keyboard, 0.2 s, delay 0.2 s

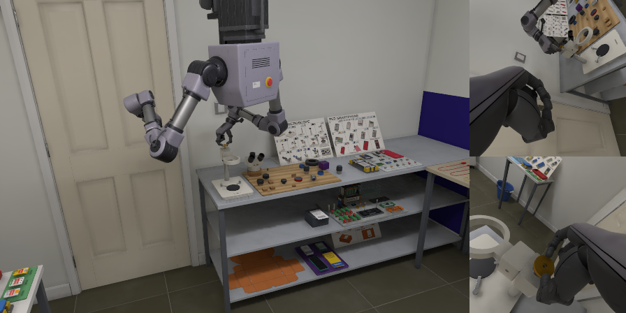R -92 614 1978, 2 100 -8, -88 -2 -47, 17, tips 15 24 108, 23 68 110, 5 45 63, -12 43 56, -28 40 51. L -436 435 1687, -23 90 36, -70 9 -70, 0, tips 15 -40 108, 21 -51 109, 5 -44 68, -12 -41 61, -27 -38 55. Base. Camera 1639, -2 33 94, 100 5 0

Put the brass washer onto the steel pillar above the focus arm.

R> f3 x14
